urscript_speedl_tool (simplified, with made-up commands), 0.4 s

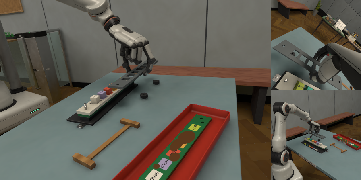R -11 225 785, 1 100 0, 91 -1 -42, 57, tips 21 26 177, 34 104 178, 9 104 178, -14 58 83, -30 58 75. Base. Camera 1182, -3 37 93, 100 9 0

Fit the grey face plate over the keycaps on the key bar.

speedl(in_tool([-0.172, -0.150, 0.003, 0.00, -0.01, -0.02]), a=5)
rq_move(176)
set_thumb([0.000, 0.000, 0.000])
set_index([0.000, 0.000, 0.000])
set_middle([0.000, 0.000, 0.000])
set_ring([-0.002, 0.004, -0.003])
set_little([-0.001, 0.002, -0.004])
set_base([0.000, 0.000, 0.000])
